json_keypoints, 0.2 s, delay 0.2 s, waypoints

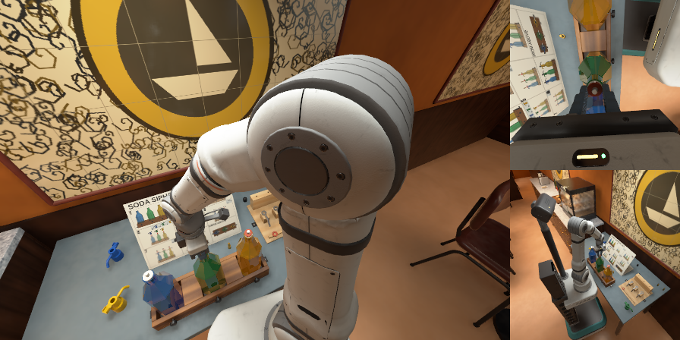R 315 206 1020, 1 0 -100, -99 -16 -1, 26. Base. Camera 5 126 1578, 73 -21 -65, -28 -96 0
{"arm": {"points": [314.4, 206.1, 1140.0, 337.6, 209.8, 1020.1, 292.4, 202.4, 1019.9]}, "base": [0.0, 0.0, 0.000]}

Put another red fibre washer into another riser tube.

{"arm": {"points": [314.2, 206.7, 1137.9, 345.2, 211.2, 1018.1, 285.1, 201.4, 1017.7]}, "base": [0.2, 0.0, 0.000]}
